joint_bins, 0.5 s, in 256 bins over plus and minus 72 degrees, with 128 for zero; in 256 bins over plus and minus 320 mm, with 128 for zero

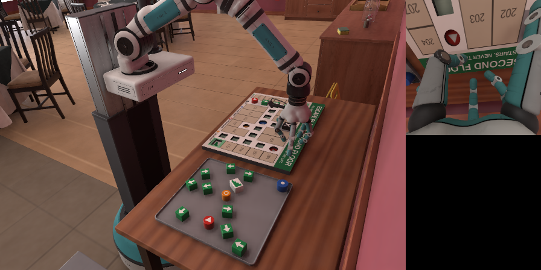R joints -18 53 85 0 42 -17, 638 191 64, 0 0 -100, 82 57 0, 49, tips 0 -32 147, 113 -37 129, 19 26 146, -19 26 147, -112 -36 130. Torso joints 746. Base. Camera 956 -676 689, -55 63 -55, 78 61 -9

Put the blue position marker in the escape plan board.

151 131 123 128 131 85 79 128 128 128 128 128 128 128 128 128 128 128 128 128 128 128 128 128 128 128
